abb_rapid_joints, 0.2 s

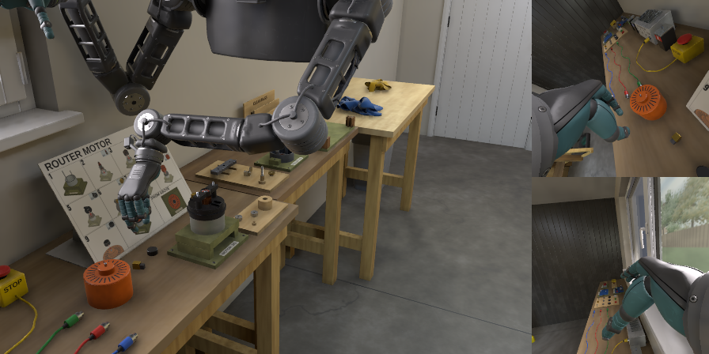R joints 7 27 28 142 49 -78 45, 475 -318 1436, 56 55 -62, 83 -40 39, 96, tips 15 -12 123, 21 106 124, 4 106 125, -13 107 122. L joints 40 -4 -88 81 3 -95 90, 402 -131 999, -1 12 -99, -99 -12 -1, 15, tips 15 -26 124, 15 -68 126, 6 -43 74, -10 -40 66. Torso joints 765. Base. Camera 1146 597 1548, -81 -44 -40, -47 88 -1
T_ROB_R: MoveAbsJ [6.7,26.9,28.3,141.6,48.7,-77.8,44.6], vmax, fine, tool0;
T_ROB_R: g_MoveTo 96.0;
T_ROB_R: Set_thumb [15.0,-12.0,123.1];
T_ROB_R: Set_index [21.1,105.7,124.2];
T_ROB_R: Set_middle [4.0,106.3,125.3];
T_ROB_R: Set_ring [-12.5,106.7,121.6];
T_ROB_L: MoveAbsJ [40.5,-4.1,-88.4,80.7,3.2,-94.5,89.6], vmax, fine, tool0;
T_ROB_L: g_MoveTo 14.6;
T_ROB_L: Set_thumb [15.1,-25.9,124.2];
T_ROB_L: Set_index [15.4,-67.7,125.6];
T_ROB_L: Set_middle [5.9,-43.4,74.1];
T_ROB_L: Set_ring [-9.9,-40.4,65.9];
Set_torso [765.4];
Set_base [0.0,0.0,0.0];

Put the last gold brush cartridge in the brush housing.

T_ROB_R: Set_thumb [14.9,-12.0,123.1];
T_ROB_L: MoveAbsJ [36.2,-5.8,-88.5,75.8,-1.0,-88.9,97.6], vmax, fine, tool0;
T_ROB_L: g_MoveTo 15.1;
T_ROB_L: Set_thumb [15.2,-25.6,124.2];
T_ROB_L: Set_index [15.2,-68.2,125.7];
T_ROB_L: Set_middle [5.7,-43.3,74.2];
T_ROB_L: Set_ring [-9.9,-40.4,66.0];
Set_base [0.2,0.0,0.0];
